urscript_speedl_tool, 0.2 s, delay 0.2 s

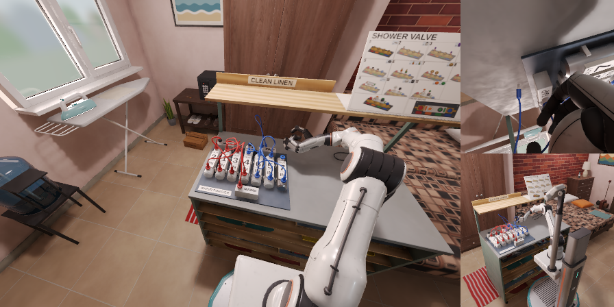R 332 531 726, -62 -8 78, -58 72 -39, 16, tips 24 40 155, 24 93 157, 9 61 105, -14 57 94, -30 56 85. Base. Head 14 43. Camera 1541, 0 69 73, 100 0 0

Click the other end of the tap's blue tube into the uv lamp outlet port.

speedl(in_tool([0.033, 0.008, 0.000, -0.09, -0.53, -0.96]), a=5)
rq_move(225)
set_thumb([0.000, 0.000, 0.000])
set_index([0.000, 0.000, 0.000])
set_middle([0.000, 0.000, 0.000])
set_ring([0.000, 0.000, 0.000])
set_little([0.000, 0.000, 0.000])
set_base([0.000, 0.000, 0.00])
set_head([0.00, 0.00])
